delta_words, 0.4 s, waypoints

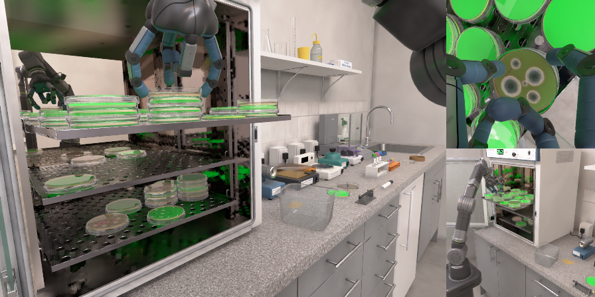R -76 -36 437, -22 88 41, 41 47 -78, 0, tips 0 -34 142, 50 0 147, 0 -21 94, -50 0 147. Camera 366, 0 15 99, 100 3 0

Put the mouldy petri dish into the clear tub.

R right 17 up 17 tipnear 1 cw 1t500500500i495500500m500500500r505500500
